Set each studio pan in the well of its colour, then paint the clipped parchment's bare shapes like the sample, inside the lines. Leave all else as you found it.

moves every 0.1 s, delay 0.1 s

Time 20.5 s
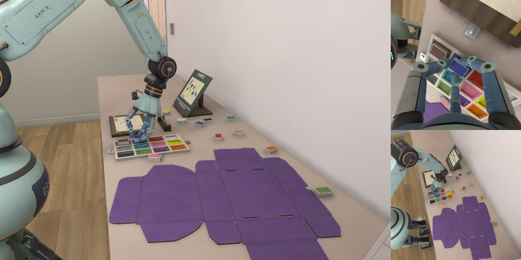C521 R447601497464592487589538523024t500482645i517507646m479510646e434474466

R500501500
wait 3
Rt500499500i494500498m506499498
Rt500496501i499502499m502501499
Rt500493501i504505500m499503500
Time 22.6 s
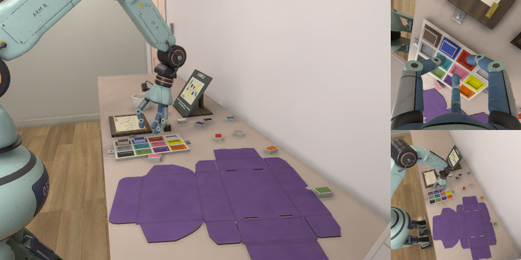C521 R464593499472595490591530528045t500469646i527516647m474515647e436473462

R551497507504496491500
R551498506504496491500
R551499507504496491500
R551501506503496491500
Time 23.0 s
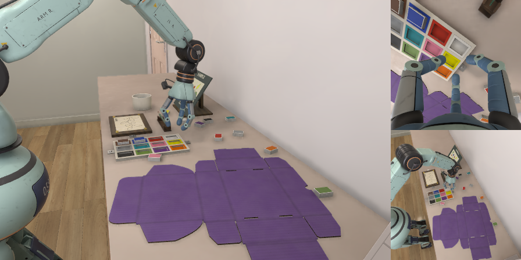C521 R487592502484599494592517535045t500469646i527515647m474515647e441480462

R550502506503496492500
R549503507504497492500
R547504507504497491500
R540506505502497493500
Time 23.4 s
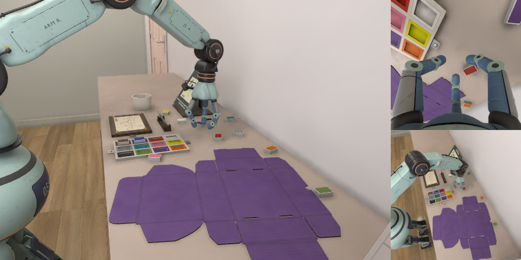C521 R509593505496600499592505540045t500469646i527515647m474515647e448489462

R531508504501498495500
R518509503
R507508501
R502505500
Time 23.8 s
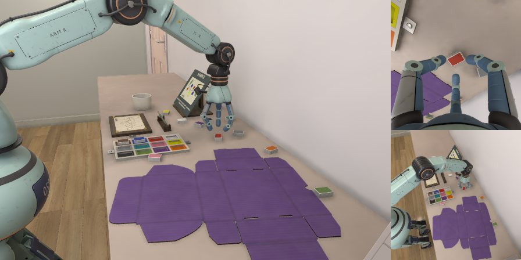C521 R518597506500600499591501542045t500469646i527515647m474515647e452497463

R501502500
hold
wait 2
R500505501501499500500
R500511502
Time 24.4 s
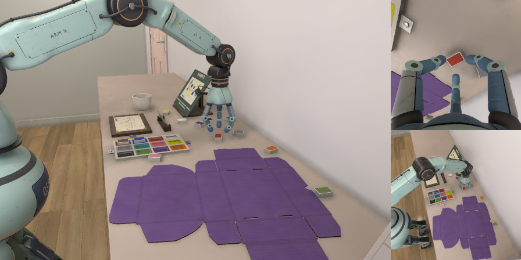C521 R518597506500600500591500542045t500469646i527515647m474515647e452498463

R500514502500499500500
R500514502
R500511501
R500507500
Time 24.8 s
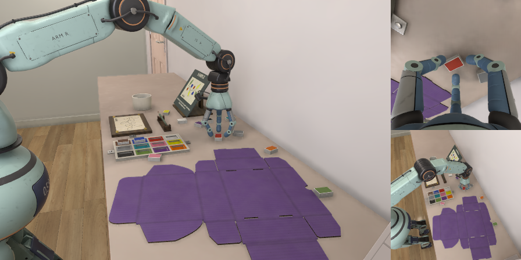C521 R518603507500600500590500543045t500469646i527515647m474515647e453502464

R500503500
hold
hold
hold
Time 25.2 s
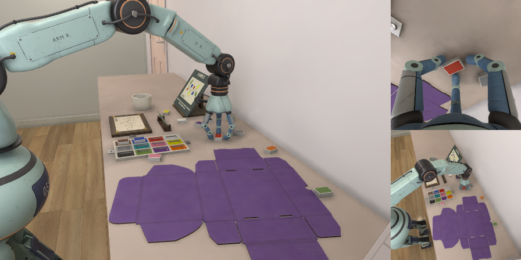C521 R518605507500600500590500543045t500469646i527515647m474515647e453502464

Rt500510500i491495500m505497500
hold
Rt500505500i495497500
Rt500503500i496498500m505497500
Ri497498499m503499499
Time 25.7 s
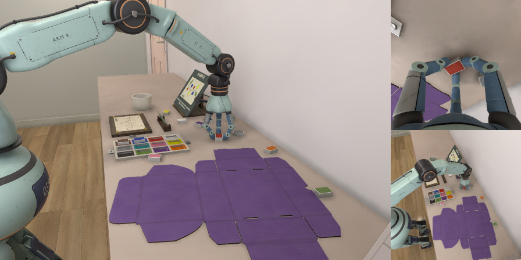C521 R518605507500600500590500543030t500477647i520511647m478512647e453502464

Rt500506498i493496497m506497497
R500496500m506497497
R499490500500501500500t500506498m506496498
R494485499500504500500t500504499i496498499m504497499
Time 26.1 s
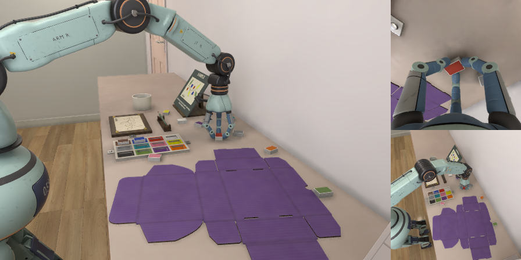C521 R518603507500600500591500542027t500479646i518510646m480512646e453501464

R487481499500510500500
R480482498500514500500
R475486498500518500500
R472491497500519501500
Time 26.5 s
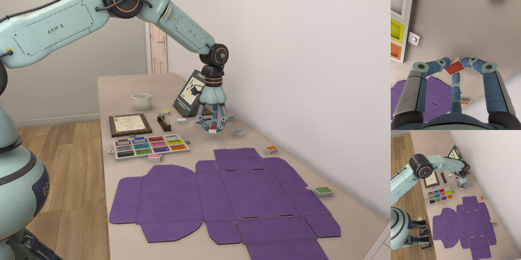C521 R510596506501600500597499524027t500479647i518511647m480512647e448489463

R471494497500519501500
R471496497500519500500
R471497497500519500500
R471498498500518501500
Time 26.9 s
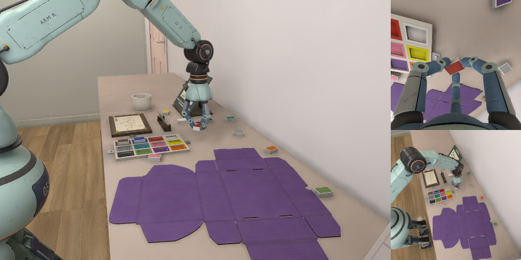C521 R497594505501600500600499495027t500479647i518511647m480512647e441479461

R471499498500518501500
R471500497500519501500
R471500497500519500500
R471501496500519500500
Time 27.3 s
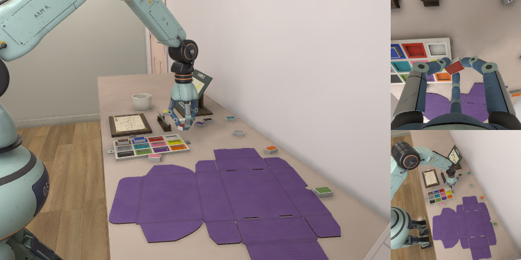C521 R485593503500600500595500467027t500479647i518511647m480512647e436472461

R471501497500519501500
R471502497500518501500
R471503497500518500500
R472505497500517500500
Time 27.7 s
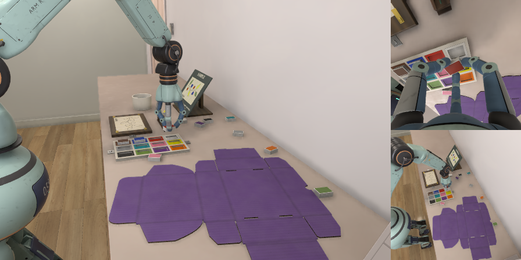C521 R472594502500600500582500443027t500479647i518511647m480512647e430467460

R474508497500513501500
R480509498500508501500
R490509499
R497507500i496497498m504496498
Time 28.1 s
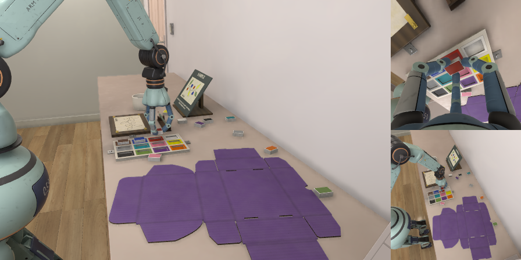C521 R463598501500600500573500432027t500479647i518511647m480512647e428466461

R499504500500500500500
R500502500
hold
hold
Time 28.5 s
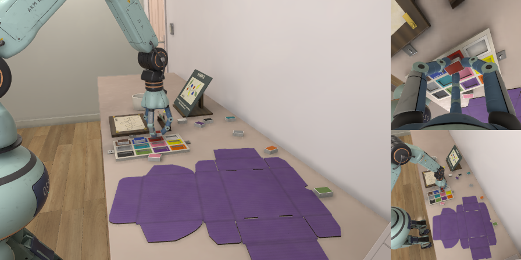C521 R463599501500600500573500432027t500479647i517510646m480512647e429467462

hold
R500504501
R500508501500499500500
R500508501
R500505501
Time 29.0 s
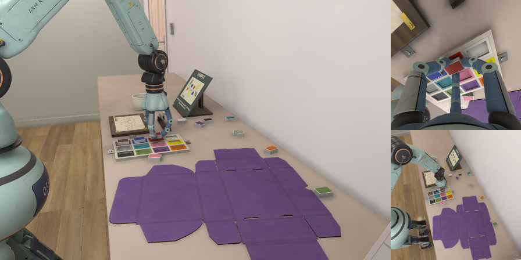C521 R463602501500600500574500433027t500479647i517510646m480512647e430468463

R500503500
R500502500t500505498
R500502500
hold
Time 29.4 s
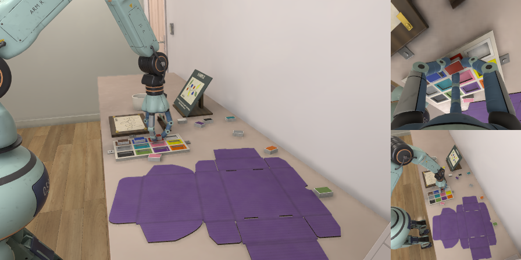C521 R463603501500600500574500433027t500479647i517510646m480512647e430469463

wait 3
Rt500503499i498499499m502498499
Rt500501500i499500500m501500500
Rt500498500i502501500m498501500
Rt500495500i504502500m496502500
Rt500495500i504502500m496502500
hold
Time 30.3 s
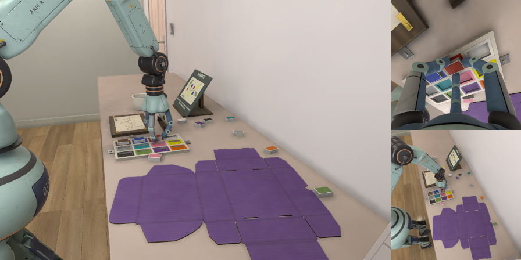C521 R463603501500600500574500433033t500476647i520512647m477513646e430469463

Rt500498500m497501500
Rm498501500
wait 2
R500495500t500496500i505502500m497502500
R500488502i506503500
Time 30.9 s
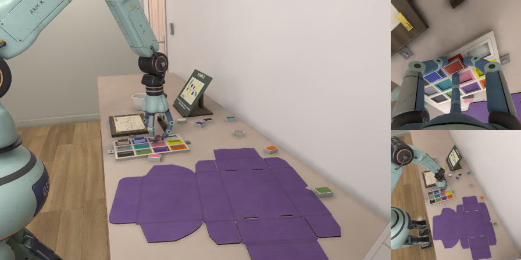C521 R463603501500600500574500433038t500473647i522513647m474514646e430469463

R504481511i504502500m500501500
R509479521500501500500m501500500
R515483533
R518489541500501500500
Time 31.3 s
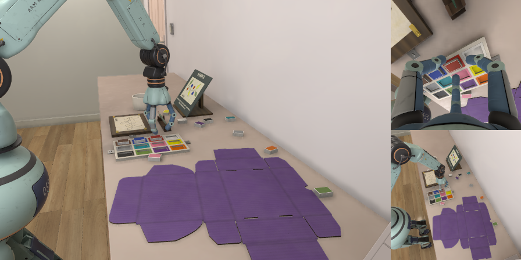C521 R466595508500600500573500432045t500470647i526515647m473516646e428468464

R520494545500502500500
R520497546500502500500
R520500546500502500500
R520501546
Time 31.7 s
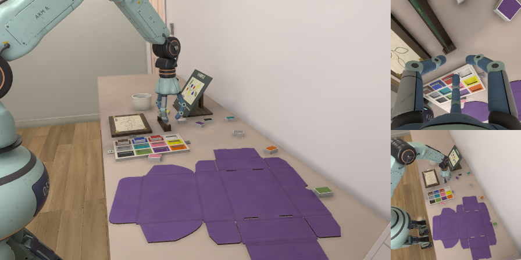C521 R475592527500600499572500430045t500470647i526515647m474515646e432480474

R519503544501501500500
R518504541501501499500
R516506534501501499500
R512507526
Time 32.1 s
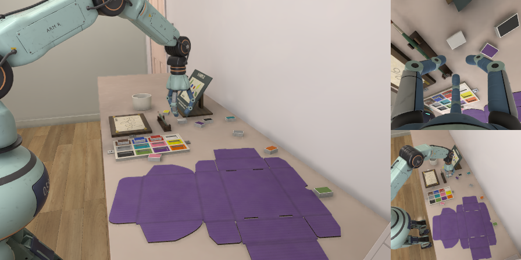C521 R482594546500600499571500429045t500470647i526515647m474515646e435497484

R507508515
R503508506
hold
R500502501
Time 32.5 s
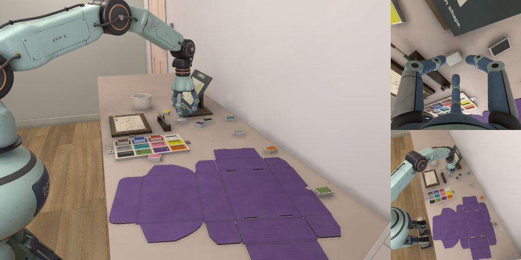C521 R485597551500600500570500429045t500470647i526515647m474515646e436504486

hold
hold
hold
R500505500
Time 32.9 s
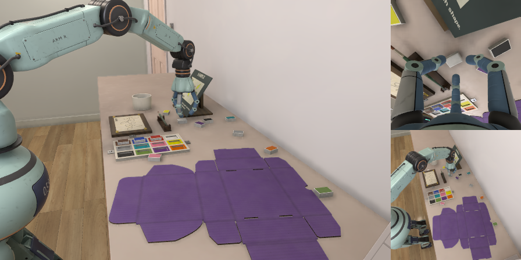C521 R485597551500600500570500429045t500470647i526515647m474515646e436504486

R499510501
R499513501
R499513501500499500500
R500511500
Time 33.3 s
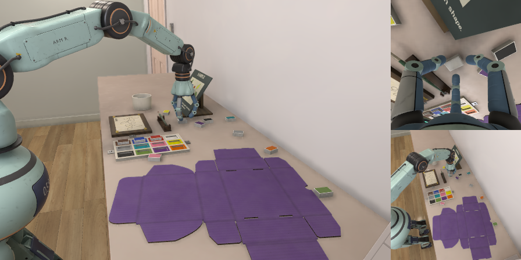C521 R485602552500600500571500429045t500470647i526515647m474515646e436507487

R500507500
R500503500
hold
hold
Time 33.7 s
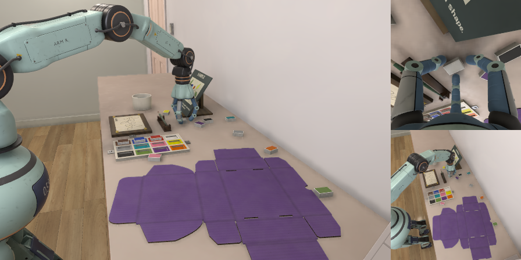C521 R485604552500600500571500430045t500470647i526515647m474515646e436508487

hold
Rt500505500i496497500m509495500
hold
Rt500505500i496497500m504497500
Rt500505500i495498500m503498500
Rt500505500i495498500
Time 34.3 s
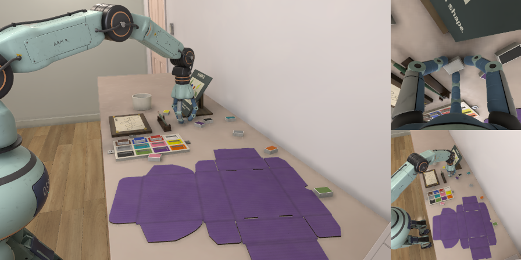C521 R485604552500600500571500430033t500475647i523513647m480511647e436508487

Rt500502499i498499499m502499499
Rt500503498i496497498m506496497
Rt500504498i495497498m507495497
R500497500t500505498i495497498
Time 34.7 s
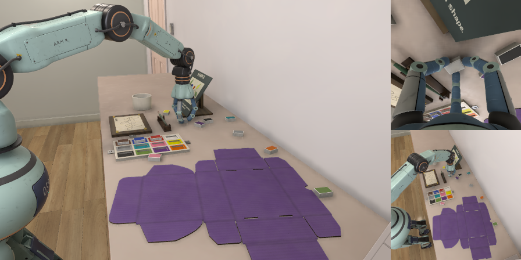C521 R485604552500600500571500430028t500477646i519511646m482511646e436508487

R500492500
R501484495
R504477488t500504499i496499499m505496498
R508476476t500503499i497500499m504496498
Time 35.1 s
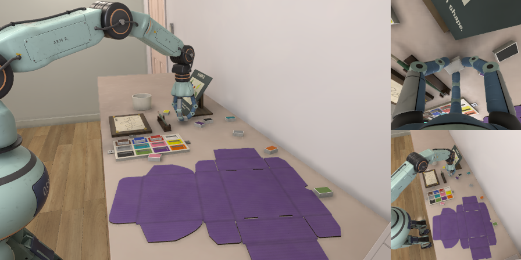C521 R485599550500600500571500430027t500477646i519510646m482511646e436502485

R512484464500499500500
R512492456
R508497451
R499499452499499500500
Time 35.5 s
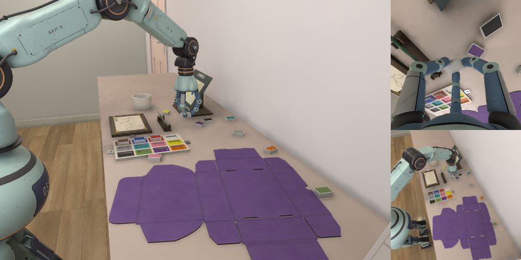C521 R490594534500600501572500430028t500477646i519511646m482511646e438489475

R489500454t500504499i497499499m505496498
R481501457i496498499
R476502461499499501500t500505498i496498498m506495497
R476505468
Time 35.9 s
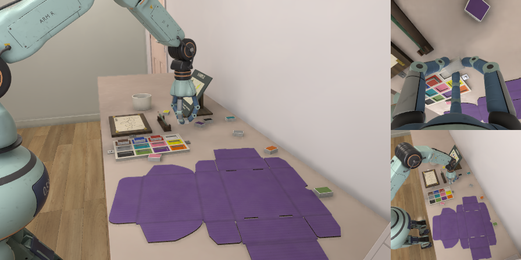C521 R484594514500600500572500431028t500477646i519511646m481511646e435475465

R481510476
R489512485500500500500
R495510493
R499507498
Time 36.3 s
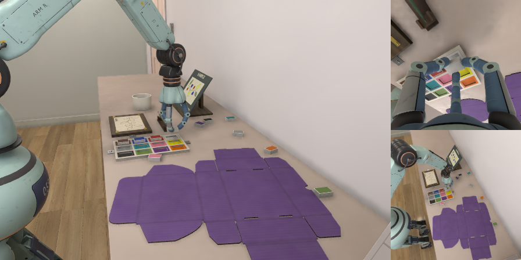C521 R477598505500600500573500432027t500478646i518511646m482511646e434472463

R500504500
hold
R500500501
hold
hold
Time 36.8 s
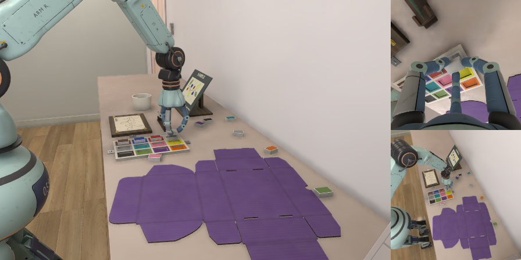C521 R477599505500600500573500432027t500478646i518511646m482511646e434473463

hold
R499504500500497500500
R499508500500495500500
R499508500
R500505500500499500500
